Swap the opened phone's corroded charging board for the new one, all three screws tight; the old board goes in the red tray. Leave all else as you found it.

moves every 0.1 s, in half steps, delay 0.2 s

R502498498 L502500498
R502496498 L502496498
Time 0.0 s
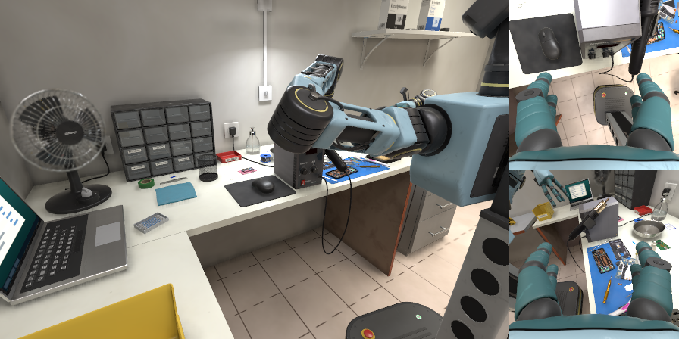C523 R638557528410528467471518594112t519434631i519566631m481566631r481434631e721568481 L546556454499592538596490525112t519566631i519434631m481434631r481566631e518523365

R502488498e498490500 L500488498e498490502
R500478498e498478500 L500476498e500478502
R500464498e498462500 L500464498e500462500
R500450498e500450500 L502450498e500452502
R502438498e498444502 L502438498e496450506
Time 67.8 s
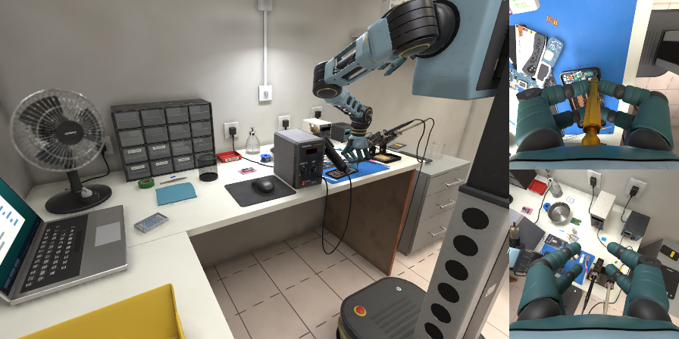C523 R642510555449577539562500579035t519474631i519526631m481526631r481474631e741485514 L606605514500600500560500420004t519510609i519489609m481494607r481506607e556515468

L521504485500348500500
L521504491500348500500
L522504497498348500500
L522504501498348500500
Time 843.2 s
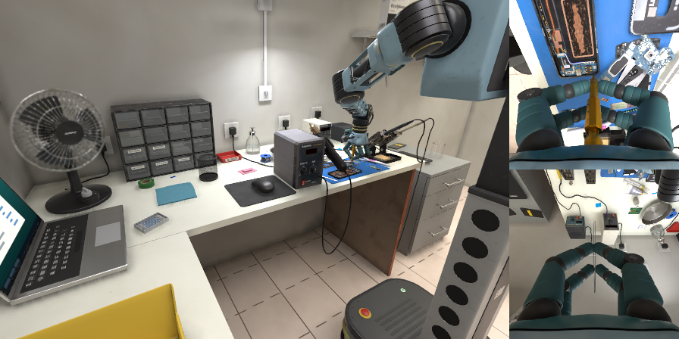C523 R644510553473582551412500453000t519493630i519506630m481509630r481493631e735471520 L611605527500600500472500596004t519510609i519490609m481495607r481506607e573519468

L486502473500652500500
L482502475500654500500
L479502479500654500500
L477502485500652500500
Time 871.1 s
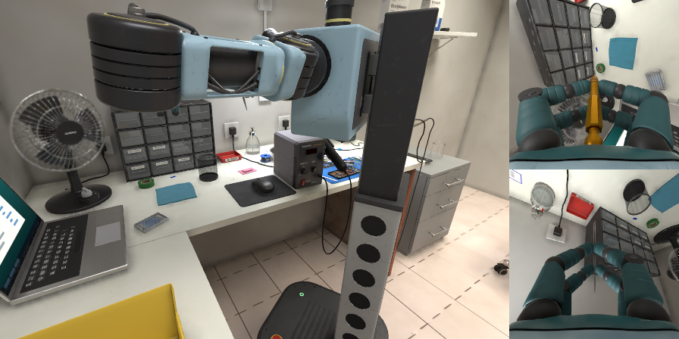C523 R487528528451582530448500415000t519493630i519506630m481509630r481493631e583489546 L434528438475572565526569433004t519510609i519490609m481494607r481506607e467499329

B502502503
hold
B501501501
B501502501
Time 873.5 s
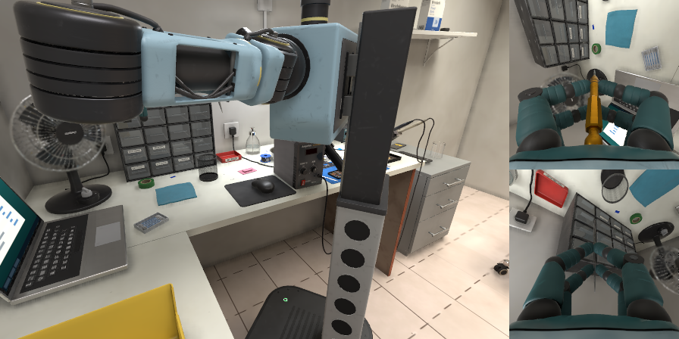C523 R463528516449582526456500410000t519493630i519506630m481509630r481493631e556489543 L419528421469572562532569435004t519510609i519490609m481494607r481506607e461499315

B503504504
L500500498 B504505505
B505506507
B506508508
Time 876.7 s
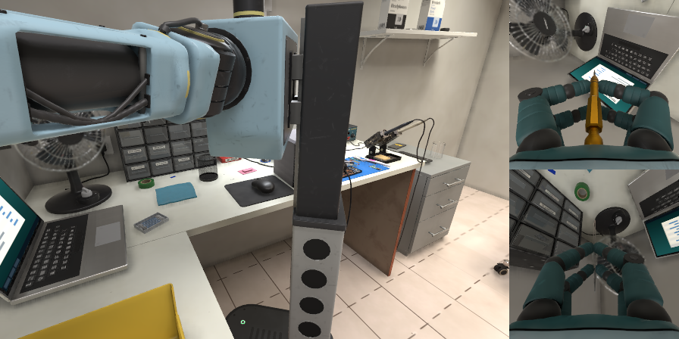C523 R405528473444582512479500402000t519493630i519506630m481509630r481493631e489489521 L385528370455572553547569445004t519510609i519490609m481494607r481506607e451499278

hold
hold
hold
hold
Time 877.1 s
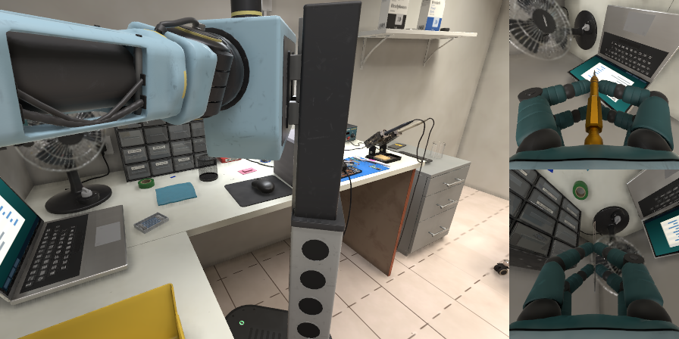C523 R404528472444582512479500402000t519493630i519506630m481509630r481493631e488489521 L384528369455572553547569445004t519510609i519490609m481494607r481506607e451499277

hold
hold
R509518517498484476500
R516536537497468450500
R521552551495456430500
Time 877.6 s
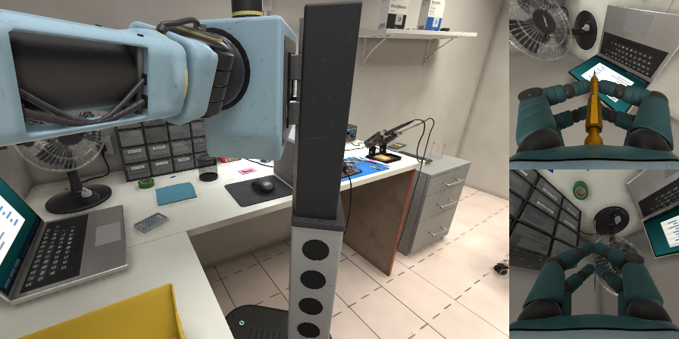C523 R404528472444582512479500402000t519493630i519506630m481509630r481493631e488489521 L384528369455572553547569445004t519510609i519490609m481494607r481506607e451499277

R522558555497450422500
R522562555501450420500
R521562553507450421500
R523562553513450421500e416496465
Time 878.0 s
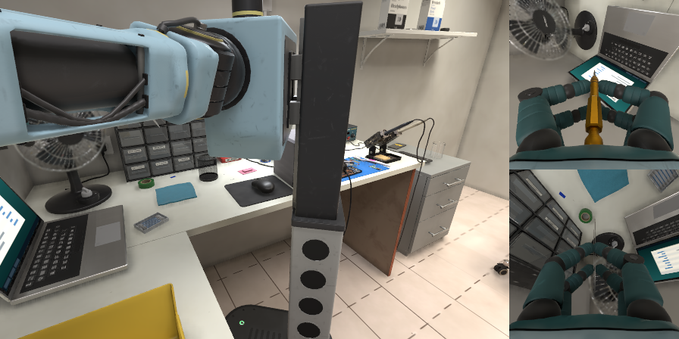C523 R408536480476597501502502400000t519493630i519506630m481509630r481493631e484490520 L384528369455572553547569445004t519510609i519490609m481494607r481506607e451499277

R523564553519448423500e407496456
R523568553525448424500
R521574549529450428500
R513588539526460442500
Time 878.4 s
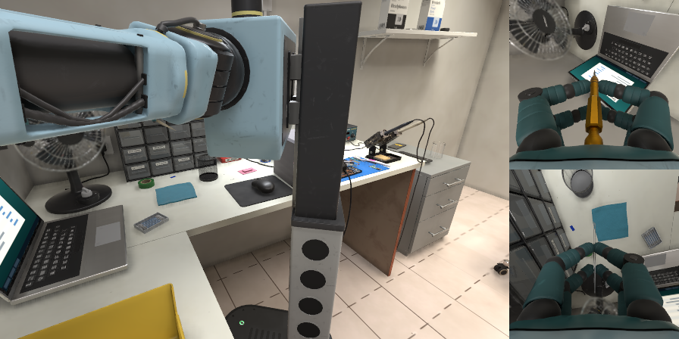C523 R411545487513599504527501404000t519493630i519506630m481509630r481493631e474490516 L384528369455572553547569445004t519510609i519490609m481494607r481506607e451499277

R504600530521470459500
R495610518
R489616513e456548467
R487618509
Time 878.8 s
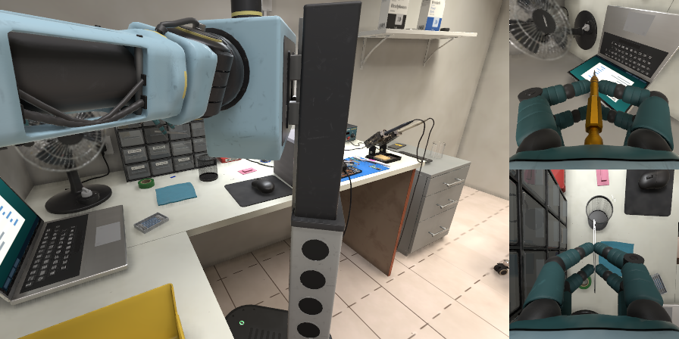C523 R414561495544586524550499413000t519493630i519506630m481509630r481493631e459496507 L384528369455572553547569445004t519510609i519490609m481494607r481506607e451499277

R484618505504498502500
R482618503
R482616503
R484612503
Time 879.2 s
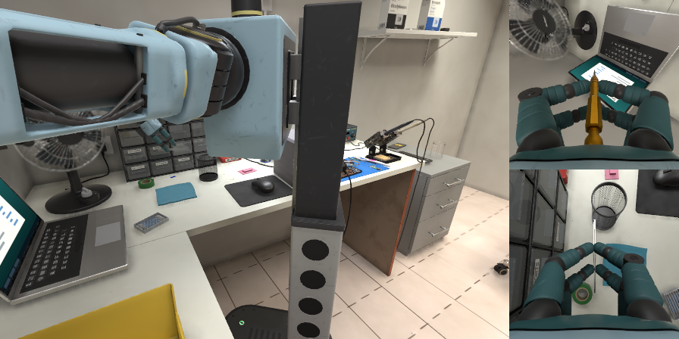C523 R412579497547584527552499415000t519493630i519506630m481509630r481493631e453504502 L384528369455572553547569445004t519510609i519490609m481494607r481506607e451499277

R486602503
R492584503
R494566502
R498548502
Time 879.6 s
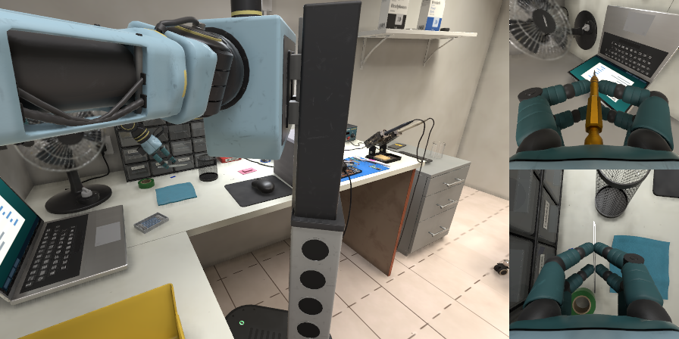C523 R409596497547584527552499415000t519493630i519506630m481509630r481493631e449514495 L384528369455572553547569445004t519510609i519490609m481494607r481506607e451499277

R500536500
R502530500
R502526500
R502526500e493514482
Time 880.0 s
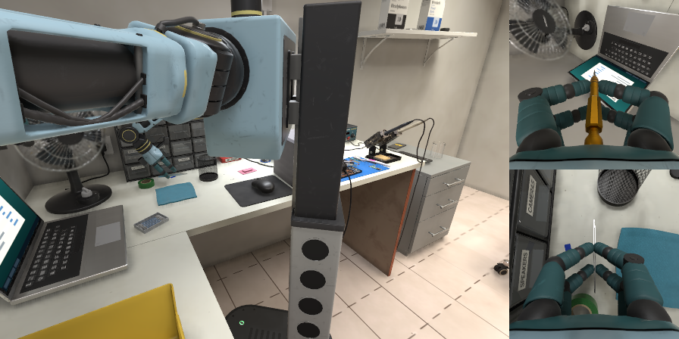C523 R408604497546584528552500415000t519493630i519506630m481509630r481493631e448519492 L384528369455572553547569445004t519510609i519490609m481494607r481506607e451499277

R502524500
R500516500
R502508500
hold
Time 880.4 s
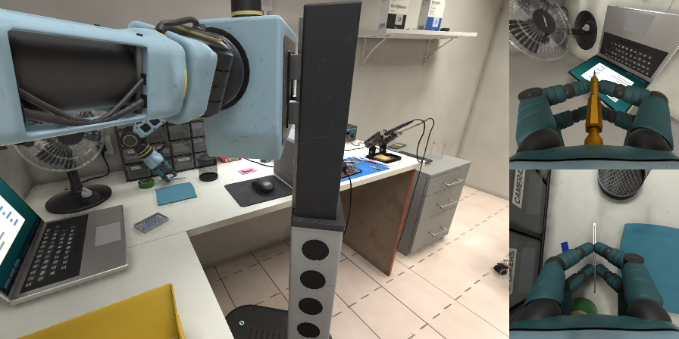C523 R408608497546585528552500415000t519493630i519506630m481509630r481493631e448521491 L384528369455572553547569445004t519510609i519490609m481494607r481506607e451499277

hold
hold
R502500502
hold
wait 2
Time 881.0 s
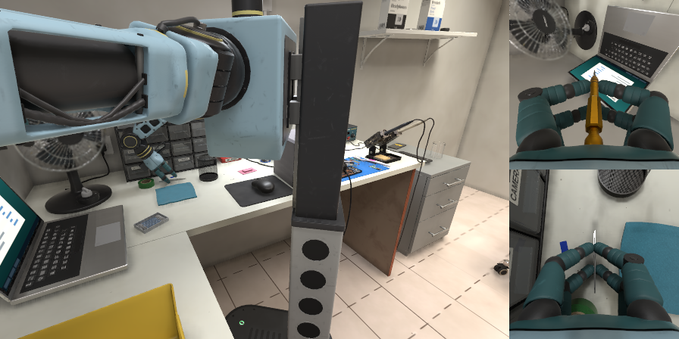C523 R408609497545585528552500415000t519493630i519506630m481508630r481493630e447521490 L384528369455572553547569445004t519510609i519490609m481494607r481506607e451499277

hold
hold
hold
Lm500505496r500495496
Lm500504496r500496496
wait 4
Rt500499499i500500499m500498499r500501499
R502502502t500495500i500505500m500503500r500495500
Rt500491501i500510501m500507501r500491501 Lm500505497r500495497
R502502500t500492501m500508501r500491501 Lm500504497r500496497
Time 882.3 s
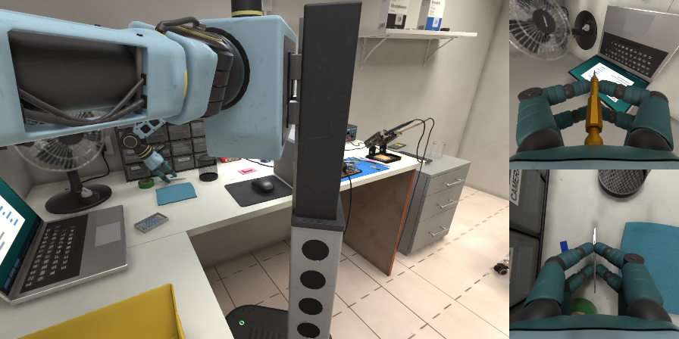C523 R408609497545585528552500415000t519492630i519507630m481509630r481493630e447521490 L384528369455572553547569445004t519510609i519490609m481494607r481506606e451499277

Rm500508501r500491501 Lm500505496r500495496
Rm500508501r500492501
Rm500507501r500493501
Rm500507502
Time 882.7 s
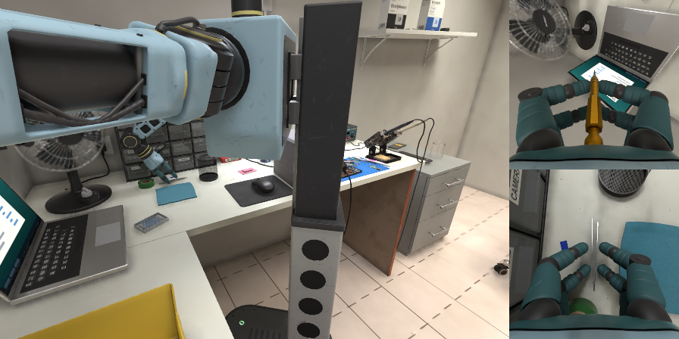C523 R408609497545585528552500415015t519484631i519515631m481513630r481487630e447521490 L384528369455572553547569445004t519510609i519490609m481494607r481506607e451499277

Rr500495502
hold
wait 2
Rr500497501
hold
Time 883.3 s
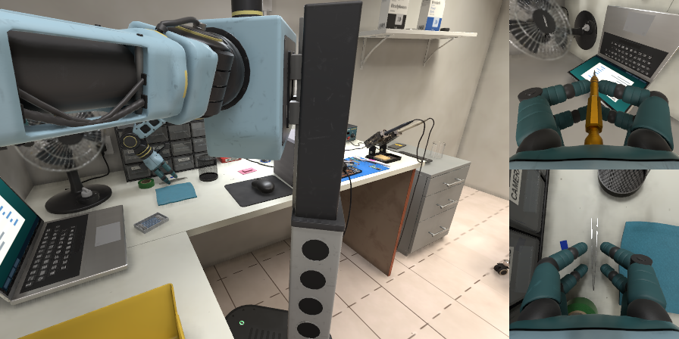C523 R408609497545585528552500415017t519484631i519516631m481518631r481482631e447521490 L384528369455572553547569445004t519510609i519490609m481494607r481506606e451499277

Rm500503501r500498501
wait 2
R504496502
R504486502
R504468502m500502501r500499501
R502448502m500499500r500501500
R502428500m500497499r500502499
R502422502r500502499
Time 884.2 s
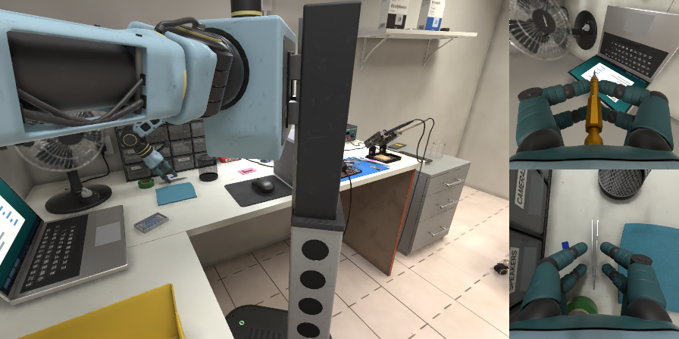C523 R408605497545585528553500415017t519484631i519516631m481520632r481481632e448518493 L384528369455572553547569445004t519510609i519490609m481494607r481506606e451499277

R504438500
hold
Rr500501500
R502496500
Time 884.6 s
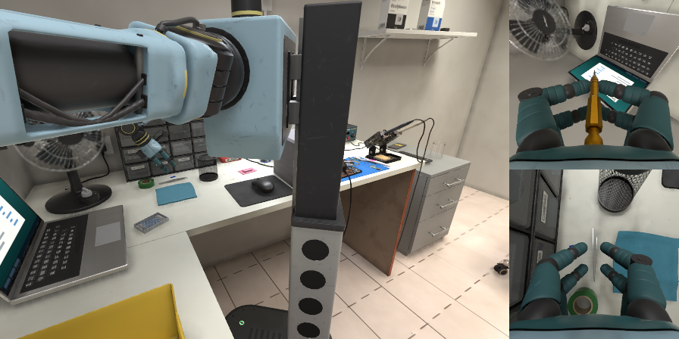C523 R408595497545585528552501415017t519484631i519516631m481517631r481483631e450512497 L384528369455572553547569445004t519510609i519490609m481494607r481506606e451499277

hold
hold
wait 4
R510456497
R518414495e518448531
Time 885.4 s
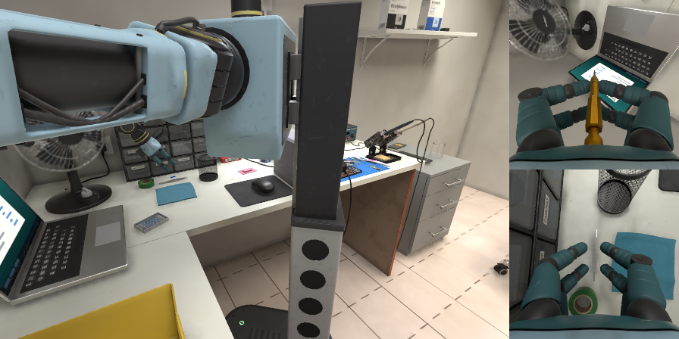C523 R408595497545585528552500415017t519484631i519516631m481517631r481484631e450512497 L384528369455572553547569445004t519510609i519490609m481494607r481506606e451499277

R524378494e529428542
R528366496e535424540
R528360494498502500500
R526360492496504504500
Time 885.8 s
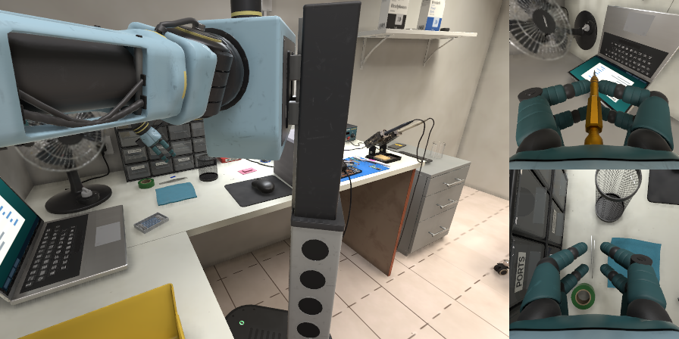C523 R410582496544585528553501415017t519484631i519516631m481517631r481484631e452506501 L384528369455572553547569445004t519510609i519490609m481494607r481506606e451499277

R519362481493514518500
R510366471488526537500
R499380460482540557500e579456549
R489394451477548572500e591466550
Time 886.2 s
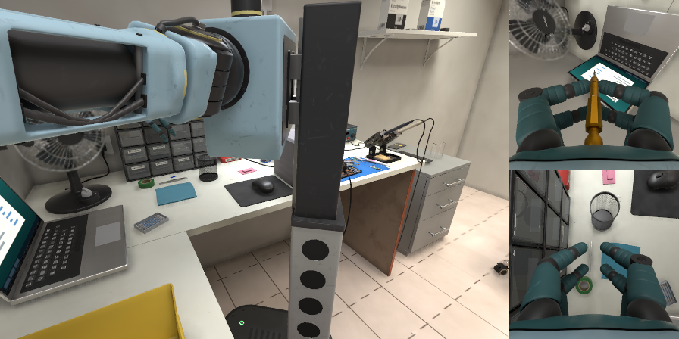C523 R413561494540588525550502413017t519484631i519516631m481517631r481484631e459495508 L384528369455572553547569445004t519510609i519490609m481494607r481506606e451499277

R482408445473554580500
R480416441473556584500
R478422439478556588500
R478424437484556589500
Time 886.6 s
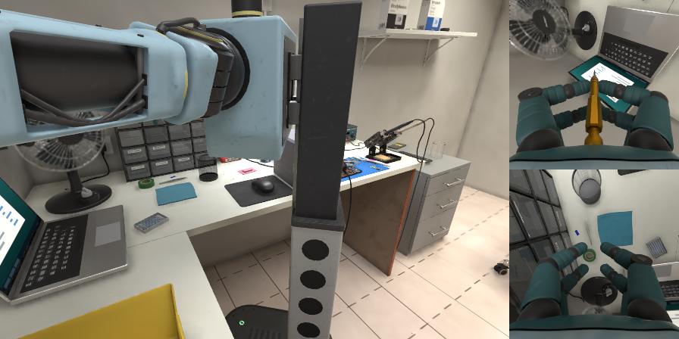C523 R411544486508599508525506403017t519483631i519516631m481517631r481484631e473489515 L384528369455572553547569445004t519510609i519490609m481494607r481506606e451499277

R478426435490554591500
R478430437496552586500
R485448453498538564500
hold
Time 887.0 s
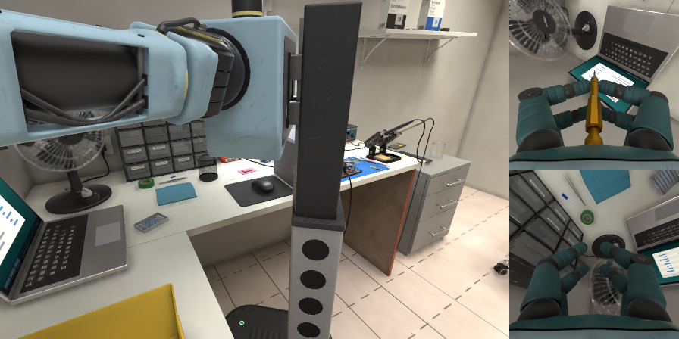C523 R405532476457590508488503401017t519483631i519516631m481517631r481484631e487490521 L384528369455572553547569445004t519510609i519490609m481494607r481506606e451499277

hold
hold
R502498500
hold
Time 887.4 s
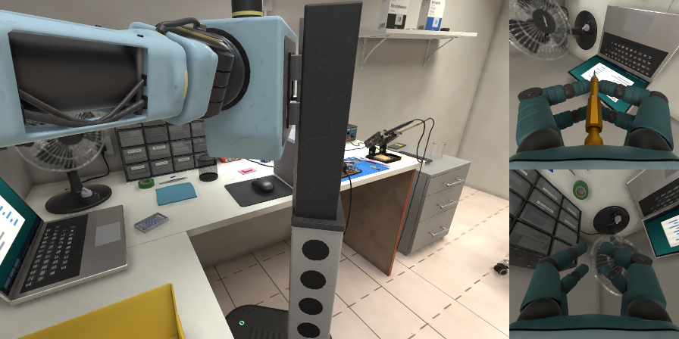C523 R403528472444582512479500402017t519483631i519516631m481517631r481484631e487490521 L384528369455572553547569445004t519510609i519490609m481494607r481506606e451499277

B499499499
B496495495
B491490490
R506500504 B486484484
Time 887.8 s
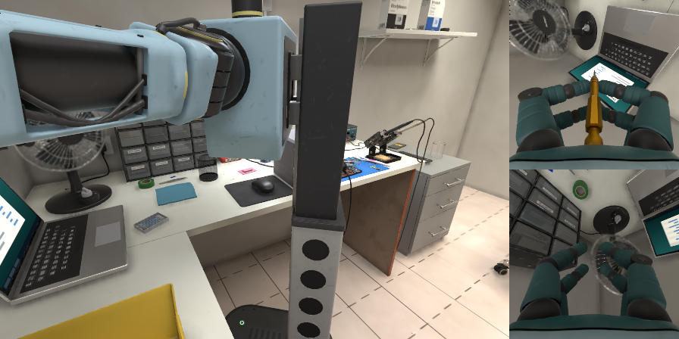C523 R404527473444582512478500402017t519483631i519516631m481517631r481484631e487490521 L384528370455572553547569445004t519510609i519490609m481494607r481506606e451499277

B481479478
B477473472
B472469468
B468464463
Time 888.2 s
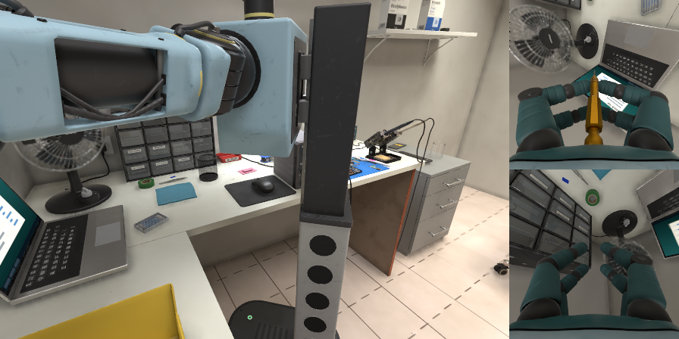C523 R418527486445582516472500404017t519483631i519516631m481517631r481484631e505490529 L393528384459572556543569442004t519510609i519490609m481494607r481506606e453499288

B464460459
B461456454
B457454451
B454451448
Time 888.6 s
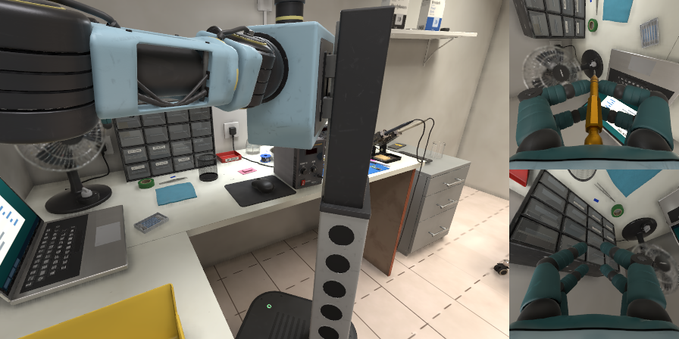C523 R443528504447582521463500407017t519483631i519516631m481517631r481484631e529490537 L407528406464572559538569438004t519510609i519490609m481494607r481506606e457499301

B452448446
B450446443
B449445442
B448445441
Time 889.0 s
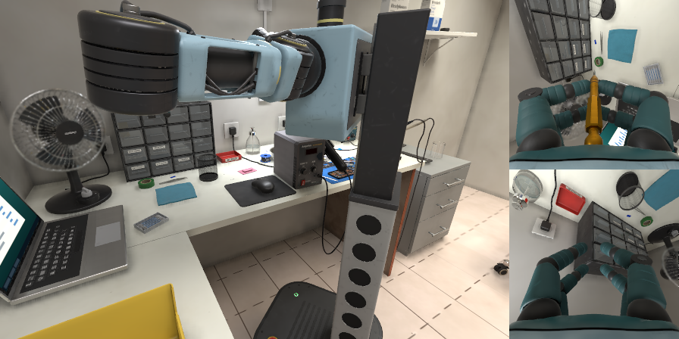C523 R490528531451582530448500415017t519483631i519516631m481517631r481484631e585490550 L438528440475572565526569433004t519510609i519490609m481494607r481506606e470499331

B448445441
B448445441
B449445442
B450446443
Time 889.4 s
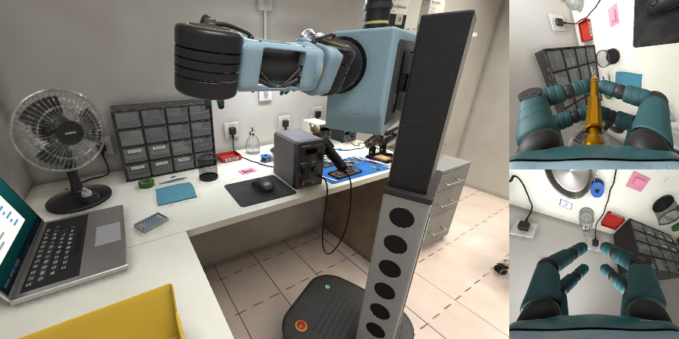C523 R540528550457582538434500425017t519483631i519516631m481517631r481484631e637490551 L473528469486572568515569429004t519510609i519490609m481494607r481506606e486499355

B452448445
B454451448
B457454451
B460457454
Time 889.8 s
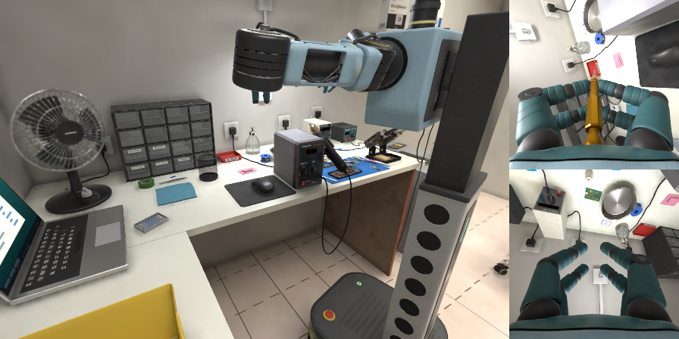C523 R589528559463582544423500436017t519483631i519516631m481517631r481484631e685490545 L511527490497572569503569428004t519510609i519490609m481494607r481506606e505499375

B464460458
B468464463
B472468467
B476473472
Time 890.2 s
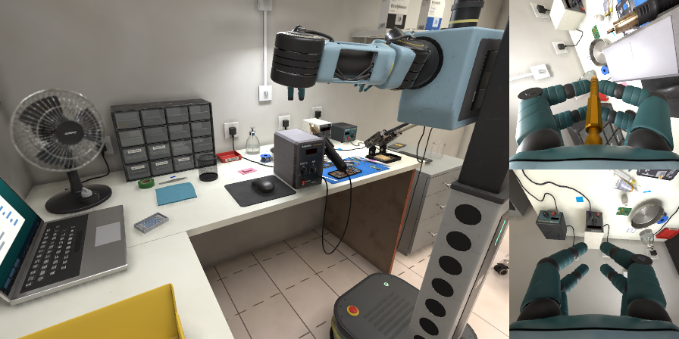C523 R624528560468582548416500445017t519483631i519516631m481517631r481484631e713490537 L538527500505572569495569428004t519510609i519490609m481494607r481506606e518499386

B481479478
B486484484
B491489489
hold
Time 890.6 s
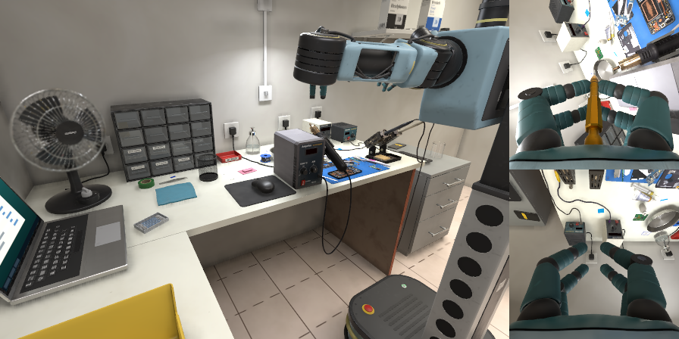C523 R649528559472582550412500452017t519483631i519516631m481517631r481484631e740490527 L559527506510572569489569429004t519510609i519490609m481494607r481506606e532499395

hold
hold
hold
hold
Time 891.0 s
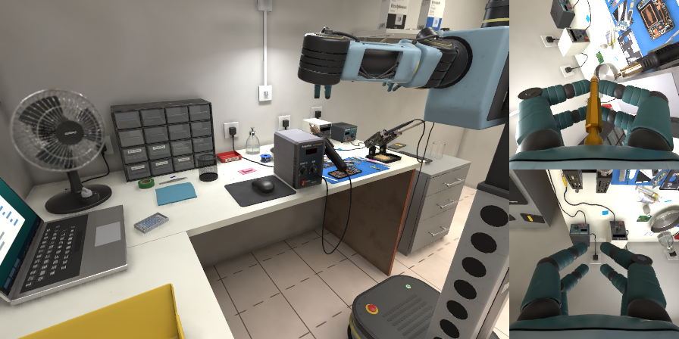C523 R651528559473582550412500453017t519483631i519516631m481517631r481484631e742490526 L561528506511572568489569429004t519510609i519490609m481494607r481506606e533499396

hold
hold
hold
hold
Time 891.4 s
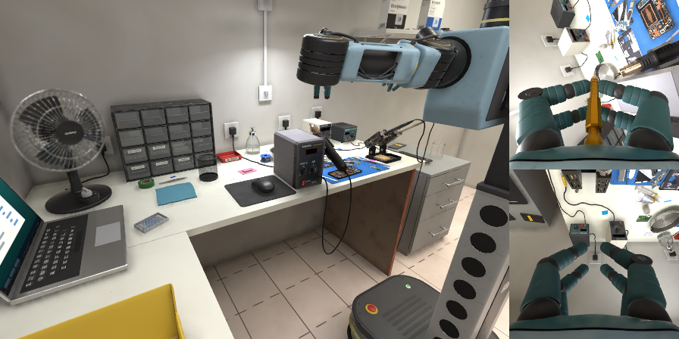C523 R651527558473582550412500453017t519483631i519516631m481517631r481484631e742490526 L560527506511572568489569429004t519510609i519490609m481494607r481506606e533499396

hold
hold
hold
R502492498e498492500 L502492498e500492502
R502478498e498478500 L502478498e500478502
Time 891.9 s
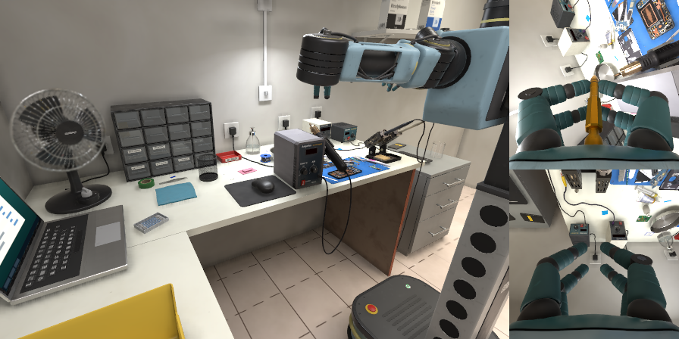C523 R651528558473582550412500453017t519483631i519516631m481517631r481484631e742490526 L560528506511572568489569429004t519510609i519490609m481494607r481506606e533499396

R502458498e498462500 L502458498e500462502
R502440498e498450500 L502440498e498452504
R502438498e498448502 L502438498e498448504
R502438498e498444502 L502438498e498444504
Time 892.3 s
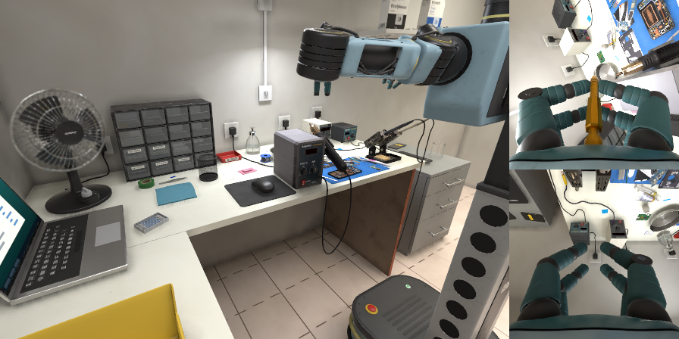C523 R651522559473582550412500453017t519483631i519516631m481517631r481484631e742485526 L560522506511572568489569429004t519510609i519490609m481494607r481506606e533494396

R500440498e498442502 L500440498e500440502
R500442500e498440500 L500442498e500440502
R502452498e500446500 L500452498e500446500
R502470498e500462500 L502470498e500460500
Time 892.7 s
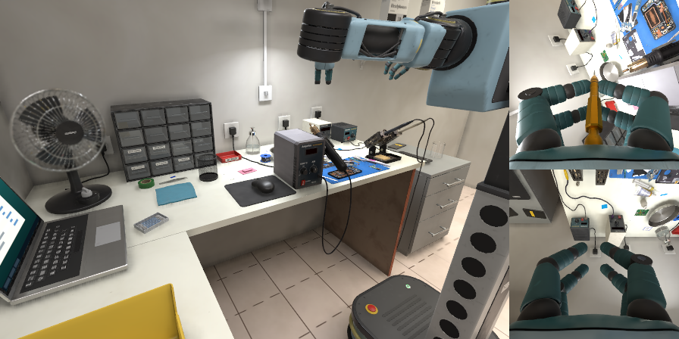C523 R651513559473582550412500453017t519483631i519516631m481517631r481484631e742476526 L560513506511572568489569429004t519510609i519490609m481494607r481506606e533485396

hold
hold
hold
hold
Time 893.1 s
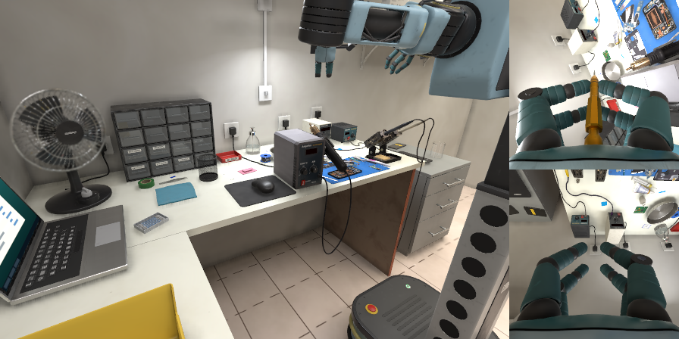C523 R651509558473582550412500453017t519483631i519516631m481517631r481484631e742471526 L560509506511572568489569429004t519510609i519490609m481494607r481506606e533481396

hold
Ri500501500
Rt500493502i500508502m500507502r500493502
Rt500477504i500523504m500523504r500477504
Rt500461502i500538502m500537503r500460502
Rt500459498i500542498m500542499r500457498
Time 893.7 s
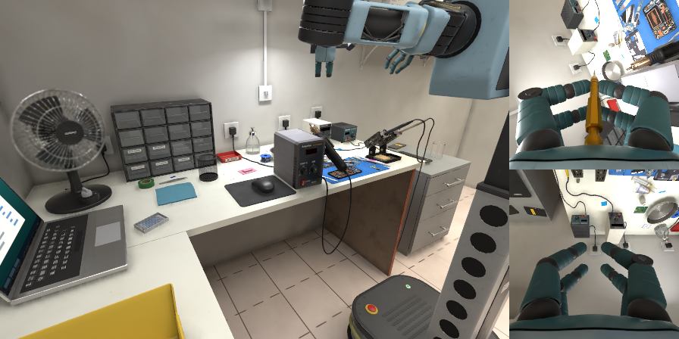C523 R651509558473582550412500453031t519476633i519523633m481523633r481478633e742471526 L560509506511572568489569429004t519510609i519490609m481494607r481506606e533480396

Rt500471496i500532496m500532496r500468496
hold
Lm500504496r500496496
Lm500505497r500495497
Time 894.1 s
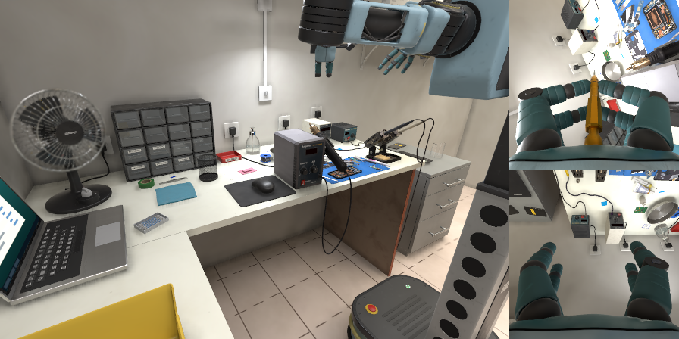C523 R651509559473582550412500453111t518436632i519563632m481563632r481437632e742471526 L560509506511572568489569429004t519510609i519490609m481494607r481506606e533480396

R500504494500504500500t500505500i500495500m500495500r500505500 Lm500504497r500496497
R488530469496518500500t500512500i500489500m500488500r500512500 Lm500505497r500495497
R474560438494536498500i500489500m500488500
R462584414490550497500t500511499i500490499m500489499r500511499
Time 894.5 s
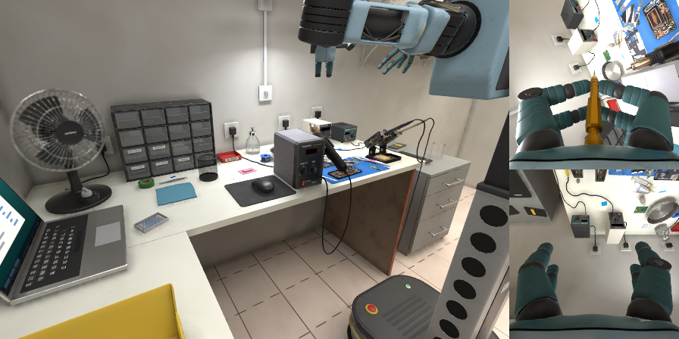C523 R651510558474582551411500455105t518440632i519561632m481561632r481439632e741471527 L560509506511572568489569429004t519510609i519490609m481494607r481506606e533480396

R458594405490558497500t500511499i500490499m500489499r500510499
R458600405490560497500t500511495i500490499m500489496r500511497
R460604406488562499500t500513488i500489493m500488490r500512491e350512542
R464608412488564501500t500517482i500487487m500484484r500515485
